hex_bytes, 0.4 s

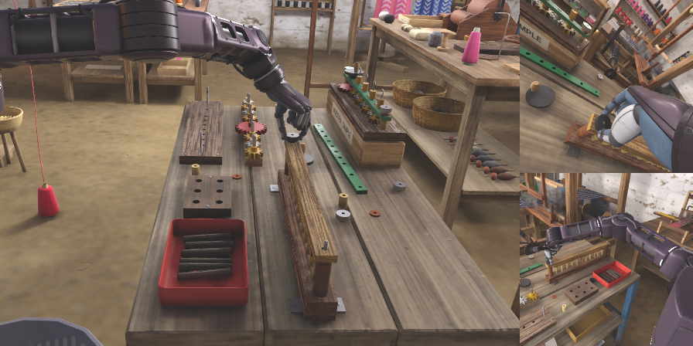R 86 359 935, 0 100 1, 99 0 -15, 10, tips 6 23 104, 15 54 105, 6 38 52, -9 36 47, -18 35 42. Base. Camera 482, 2 43 90, 100 -5 0

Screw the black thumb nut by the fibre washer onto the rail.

800800800800800800ACE7B167F83380496A8378007F38278027F081A7FC7F380E800800800
